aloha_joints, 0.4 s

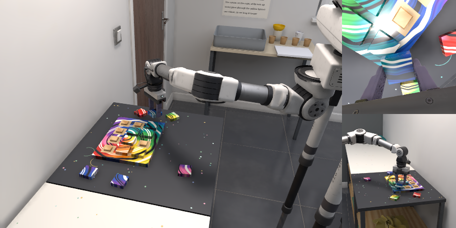R joints -23 102 105 78 74 78 -100, 822 -151 78, -1 -1 -100, 75 -66 0, 49. Torso joints 639. Base. Camera 529 919 749, 17 -83 -52, -98 -22 3
[-0.406, 1.779, 1.827, 1.366, 1.300, 1.369, -1.754, 0.44, 0.639, 0.000, 0.000, 0.000]

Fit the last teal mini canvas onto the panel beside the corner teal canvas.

[-0.332, 1.742, 1.893, 1.071, 1.256, 1.377, -2.199, 0.43, 0.639, 0.000, 0.000, 0.000]
